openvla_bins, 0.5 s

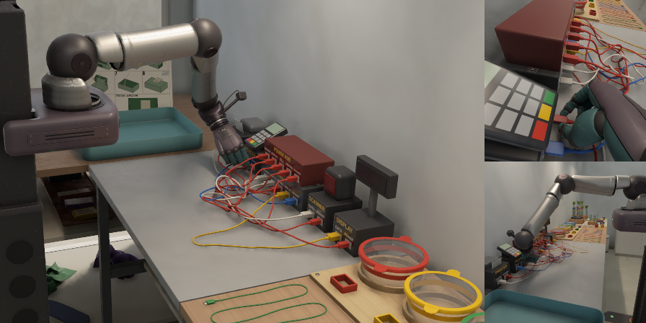R 13 10 2112, 41 79 46, 25 39 -89, 1, tips 10 37 123, 15 60 126, 7 45 63, -10 43 56, -22 42 51. Base. Camera 799, 4 -93 -36

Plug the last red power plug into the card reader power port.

128 128 127 128 128 128 26 131 122 129 128 132 128 128 127 135 128 127 134 128 127 132 128 128 128
